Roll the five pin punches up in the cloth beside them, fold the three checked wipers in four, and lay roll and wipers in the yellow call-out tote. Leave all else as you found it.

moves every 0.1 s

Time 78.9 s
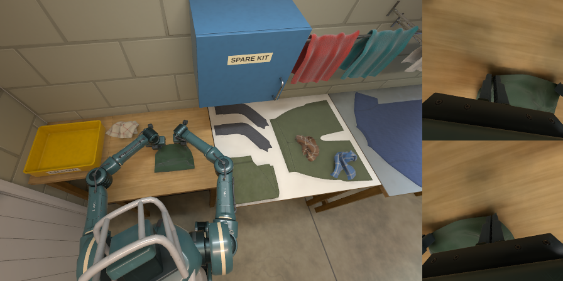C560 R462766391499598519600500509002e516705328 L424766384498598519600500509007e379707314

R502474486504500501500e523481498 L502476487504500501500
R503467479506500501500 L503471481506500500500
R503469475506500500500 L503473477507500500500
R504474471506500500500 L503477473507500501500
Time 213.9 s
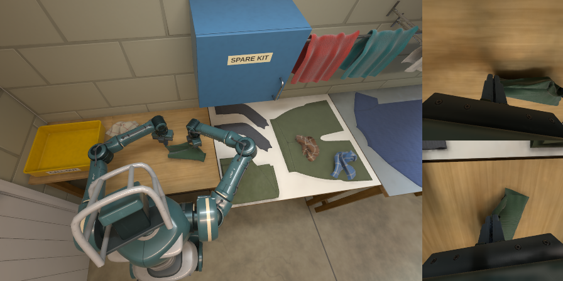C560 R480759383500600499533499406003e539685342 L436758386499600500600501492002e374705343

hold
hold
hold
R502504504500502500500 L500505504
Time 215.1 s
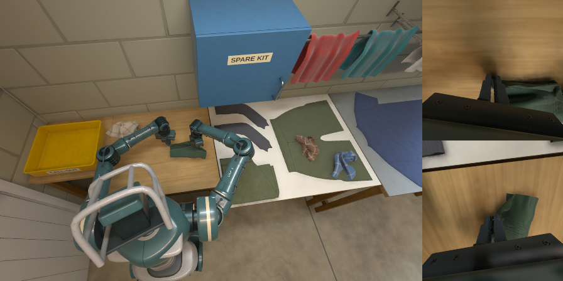C560 R483769389500600499526499404012e538690344 L436770393500600500600500492013e380711343

R500502504501500500517 L495502502500500500516
R501496510 L493495507
R504491515500500500508 L491489513500500500508
R507484509e500490498 L488481509
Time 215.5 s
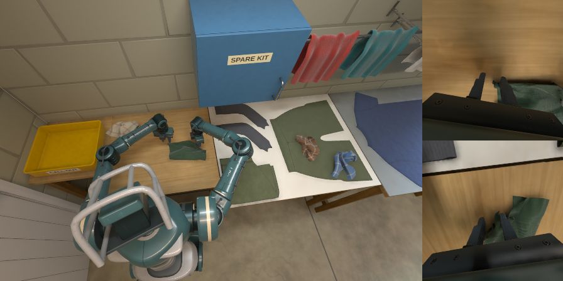C560 R484767393500600499527499404033e537690344 L433767397500600500600500492032e380710343

R510476500500500500508 L484473500500500500508
R511473495 L483470495e480483497
R512474493 L483472494500501500500
R518481486500498500500 L486481487500507501500
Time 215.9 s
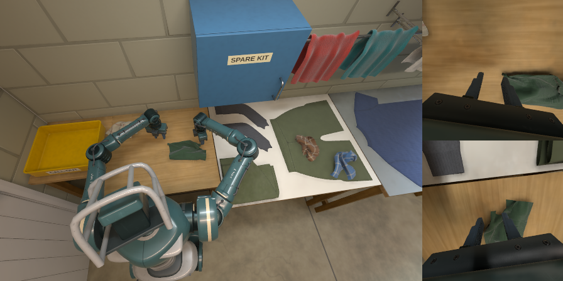C560 R489756391500600500527500404041e541684341 L425755395500600500599500490040e372704342

R525488478500495500504 L489489479500514500505
R528491475500494500500 L491492476500517500500
R529492474499494500503 L491493476499517500500
R529492474499494499500 L491494477499517500500
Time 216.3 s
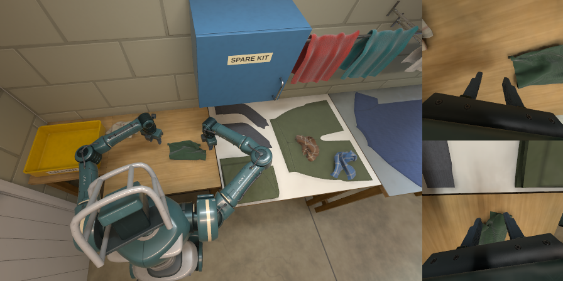C560 R501752379500600500535500406048e554684330 L421751385500600500594500465045e362703340

R528492475500495499500 L491493477499517500505
R528492475500495500500 L491493476499517500500
R527492476500495500500 L492494478500516500500
R516495485e511504485 L495496487500509501500e490495495
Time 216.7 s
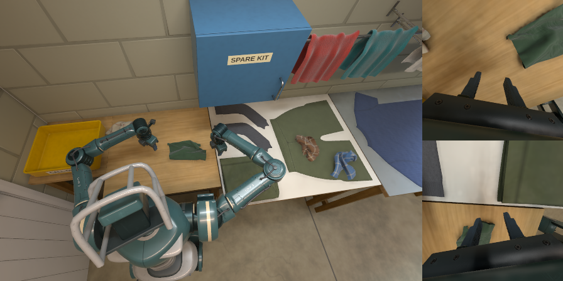C560 R513748369500600500542501409048e566686317 L417748375500600501583500444050e354702336

R505499496499499500503e502499496
L500501500499500500500
hold
hold
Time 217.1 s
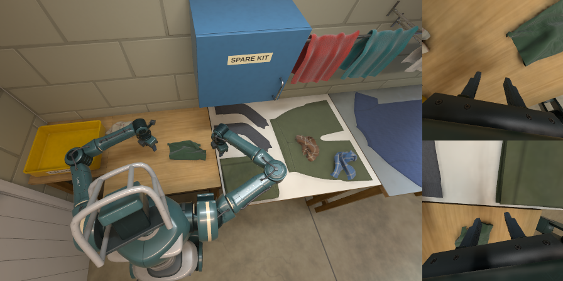C560 R513748369500600500543500410051e566686316 L417748375500600500582500443050e353701336

hold
hold
R495502501500503500504 L505503500500507500504
R490505501500506500509 L511505500500514500508
R488506502500508500500 L513506500500516500500
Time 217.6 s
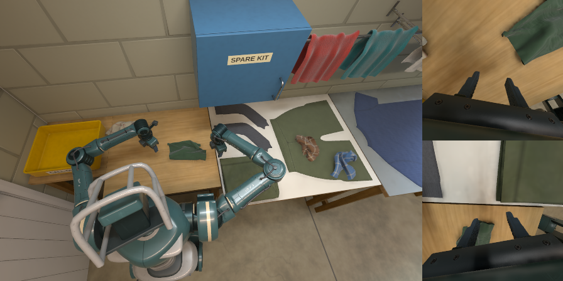C560 R511749369500600500538500408060e565686318 L420749375500600500576500435058e355702337

R488506502500508500505 L513506500500516500505
R488506502500508500500 L513506500500517500500
R488506502500508500504 L513506501500517500504
R489506502500507500500 L513506500500516500500
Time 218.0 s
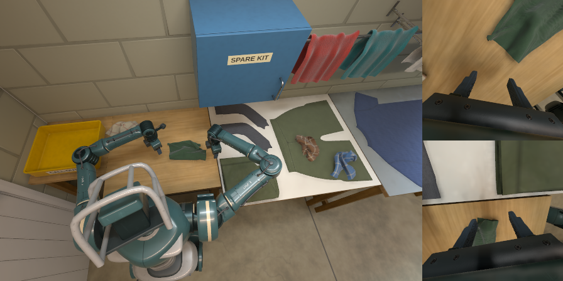C560 R506752370500600499527499404069e562685322 L425752375500600500557500418067e359703339

R489506502500507500505 L512506500500516500504e510500504
R488506502500508500500 L512506500500516500500e510498504
R488506502500508500505 L513506500500516500504
R488506502500508500500 L513506500499516500500
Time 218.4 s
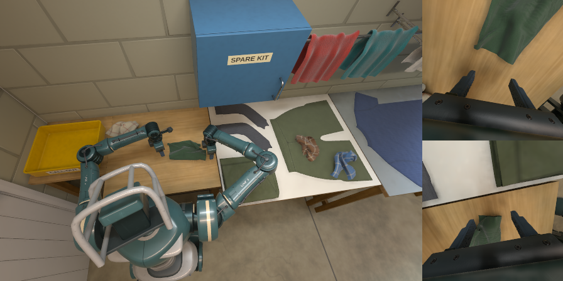C560 R501755371500600499515499401079e559685326 L431755374499600500535501406075e364704340

R489506502500507500505e492496508 L512506500499516500505
R488506502500507500500 L512506500500516500500
R488506501500508500505 L513506500500516499504
R488506501500508501500 L514507500500516499500
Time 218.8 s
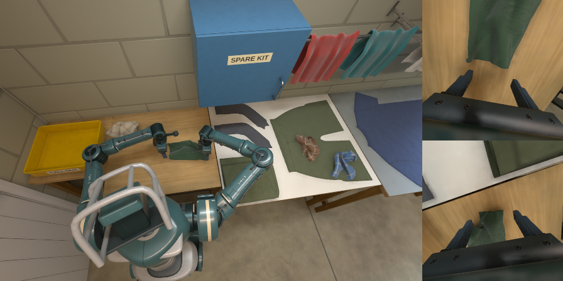C560 R496757372501600499504499400089e555684330 L436757374500600500511500401084e369705342

R490506502500507501500 L512506500500515500500
R494504501500504500500 L507503500500509500500
hold
hold
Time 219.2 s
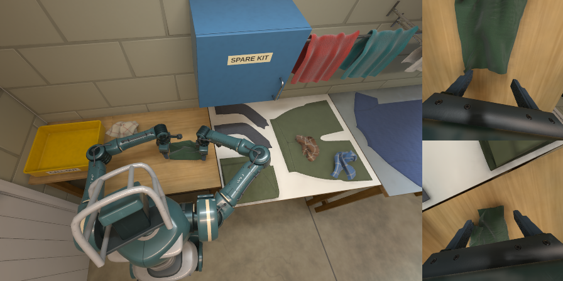C560 R493759372500600499497499400089e553684332 L440759374500600500497500400084e372706342

hold
hold
R499508501 L504508498500500500496
R498516502 L508517497500500500492
R497521502 L510521497
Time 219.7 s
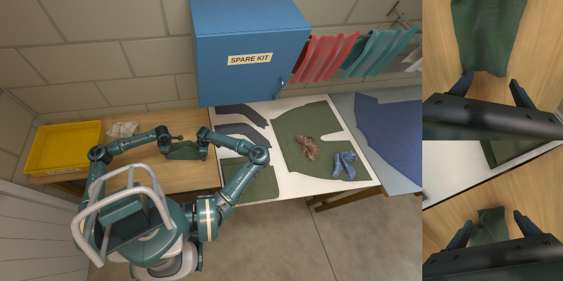C560 R492762372500600499497499400089e552686333 L442762374500600500497500400076e373708342

R497519501 L509519497
R499515500 L505516498
R500512500 L502512499
R500511500 L500510500
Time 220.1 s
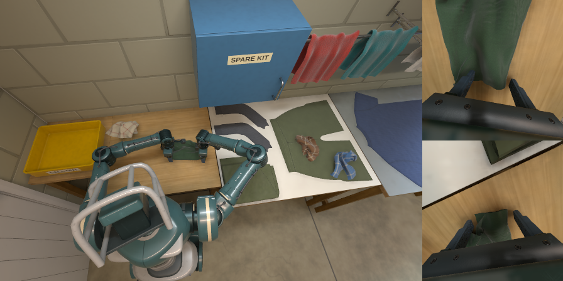C560 R492769373500600499497499400089e551689335 L444769373500600500497500400076e375712342

R500509500 L500510500
R500506500
hold
hold
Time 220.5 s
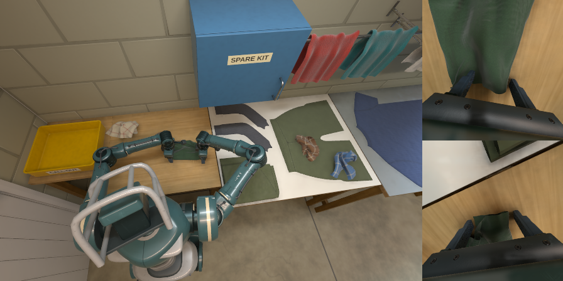C560 R492772373500600499497499400089e551690335 L444772373500600500497500400076e375713342

R500499500500500500491 L500500500500500500492
hold
hold
hold
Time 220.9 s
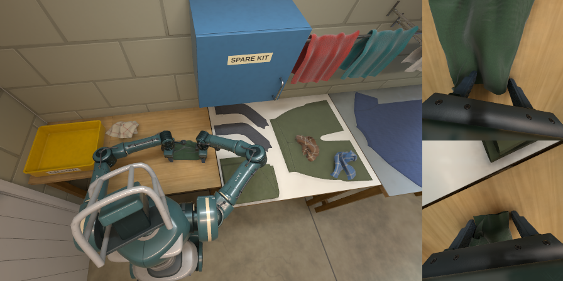C560 R492772373500600499497499400080e551690335 L444772373500600500497500400068e375713342

R500500500500500500491 L500500500500500500493
hold
R500500500500500500490 L500500500500500500490
L500500500500500500490
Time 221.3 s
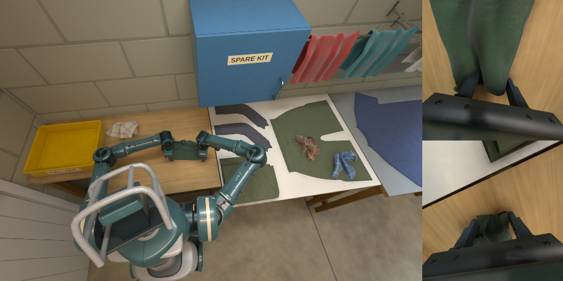C560 R492772373500600499497499400062e551690335 L444772373500600500497500400052e375713342

hold
hold
R500500500500500500490 L500500500500500500493
R500500500500500500490
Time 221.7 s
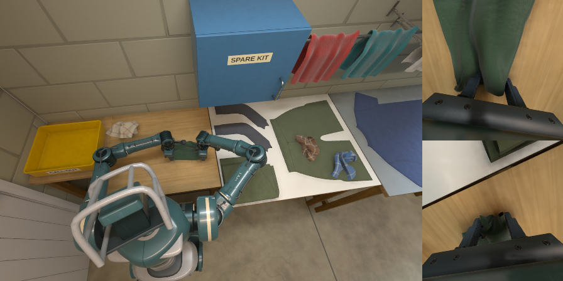C560 R492772373500600499497499400051e551690335 L444772373500600500497500400046e375713342

hold
hold
R500500500500500500492 L500500500500500500493
hold
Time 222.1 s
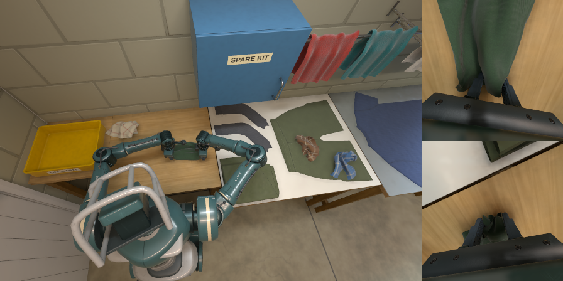C560 R492772373500600499497499400043e551690335 L444772373500600500497500400037e375713342

hold
hold
R500501500500500500490 L500500500500500500492
R500501500500500500490
R500500500
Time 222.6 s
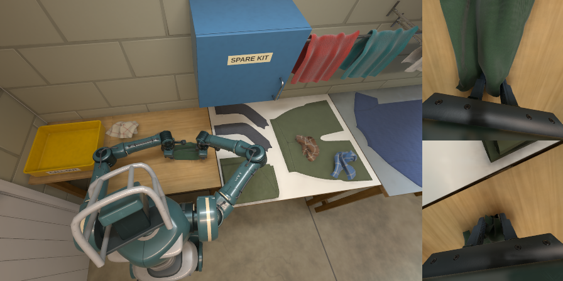C560 R492772373500600499497499400033e551690335 L444772373500600500497500400029e375713342

hold
R500500500500500500492 L499500500500500500492
R500500500
hold
hold
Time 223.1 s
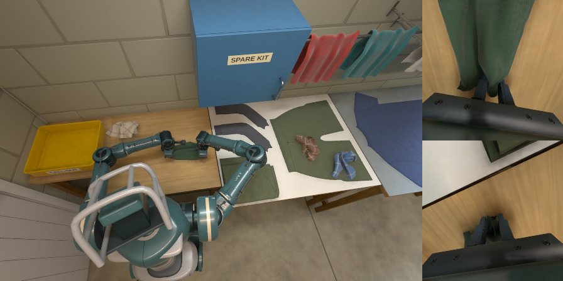C560 R492772373500600499497499400025e551690335 L444772373500600500497500400021e375713342

R500500500500500500490 L500500500500500500493
R500500500500500500490
hold
R500500500500500500503
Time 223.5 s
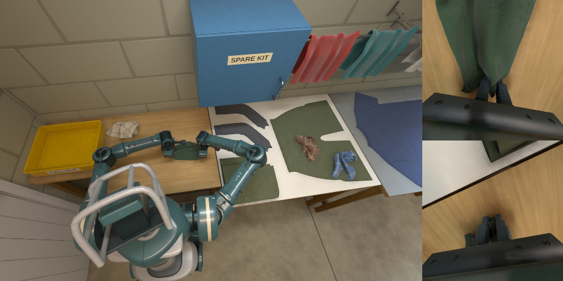C560 R492772373500600499497499400015e551690335 L444772373500600500497500400014e375713342

R500500500500500500494 L500501500500500500494
hold
hold
L500500500
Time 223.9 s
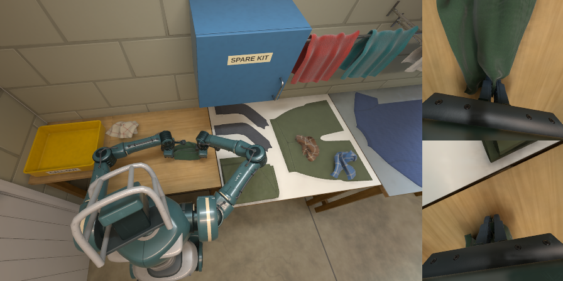C560 R492772373500600499497499400009e551690335 L444772373500600500497500400007e375713342

R500500500500500500495 L500500500500500500495
hold
hold
hold
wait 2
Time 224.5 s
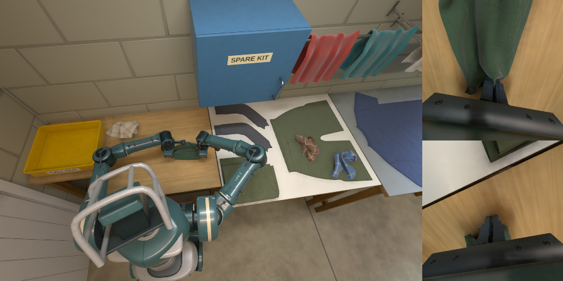C560 R492772373500600499497499400005e551690335 L444772373500600500497500400004e375713342

R500497501 L500497500
R500494501e500494499 L500494501
R500492501 L500493501
R500493501 L500493501
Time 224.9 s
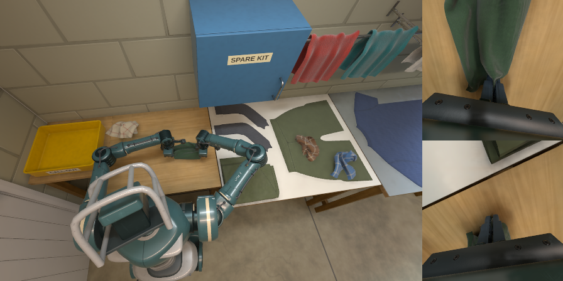C560 R492770373500600499497499400005e551688335 L444770373500600500497500400004e375712342

R500493501 L500493501
R500492501 L500492501
R500492501 L500492500
R500493501 L500492500
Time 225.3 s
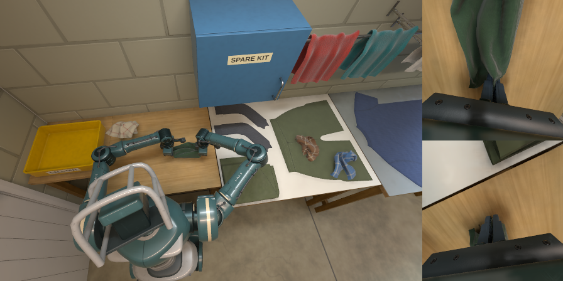C560 R492767373500600499497499400005e551687334 L444767373500600500497500400004e375711342

R500495500
hold
hold
hold
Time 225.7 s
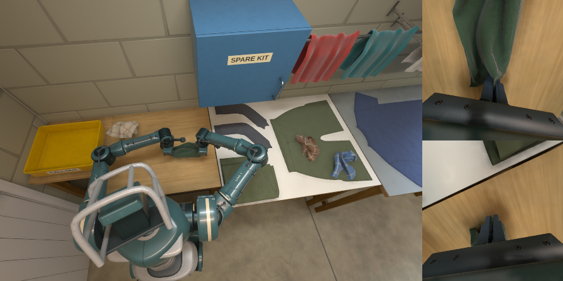C560 R492766373500600499497499400005e551687334 L444766373500600500497500400004e375710342

L500499500
hold
R500500498 L500499498
R500500495 L500500495
